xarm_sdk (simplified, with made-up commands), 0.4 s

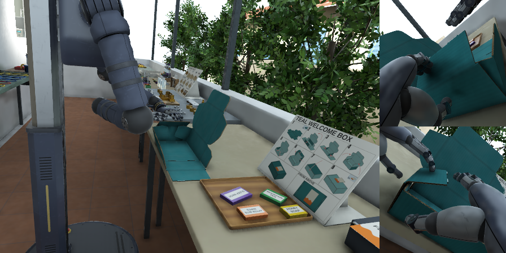R 271 6 877, 53 2 -85, 85 -4 53, 96, tips 61 30 117, 26 141 100, 10 156 99, -17 144 99, -40 123 85. L 405 104 861, 16 -62 -77, -15 75 -64, 65, tips 17 -41 119, 12 -121 113, -2 -121 122, -15 -122 115, -32 -112 97. Base. Camera 35 -1048 1234, 37 89 -28, 93 -35 11
right.set_servo_cartesian([271.0, 6.5, 876.6, 148.2, -1.8, 88.7])
right.set_gripper_position(850)
right.move_thumb(60.9, 29.9, 116.8)
right.move_index(26.3, 141.1, 100.0)
right.move_middle(9.8, 155.6, 98.6)
right.move_ring(-16.8, 143.7, 99.5)
right.move_little(-39.9, 123.0, 85.0)
left.set_servo_cartesian([405.1, 103.8, 860.5, -140.3, 1.4, -167.4])
left.set_gripper_position(579)
left.move_thumb(16.7, -40.7, 119.2)
left.move_index(11.7, -121.3, 112.8)
left.move_middle(-2.1, -121.0, 122.4)
left.move_ring(-15.2, -122.1, 115.3)
left.move_little(-32.1, -112.1, 96.9)
base.move(0.0, 0.0, 0.0)

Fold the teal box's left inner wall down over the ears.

right.set_servo_cartesian([273.2, 9.2, 876.5, 147.9, 0.5, 89.7])
right.move_thumb(59.7, 30.2, 117.3)
right.move_index(27.2, 141.2, 100.2)
right.move_middle(10.4, 155.5, 98.2)
right.move_ring(-16.7, 143.8, 99.7)
right.move_little(-39.9, 123.3, 84.7)
left.set_servo_cartesian([405.2, 103.6, 859.7, -140.6, 1.4, -167.4])
left.set_gripper_position(560)
left.move_thumb(16.8, -40.8, 119.2)
left.move_index(10.8, -121.2, 112.7)
left.move_middle(-1.4, -117.2, 123.9)
left.move_ring(-14.5, -121.9, 115.4)
left.move_little(-32.1, -112.2, 96.9)
base.move(0.0, 0.1, 0.0)
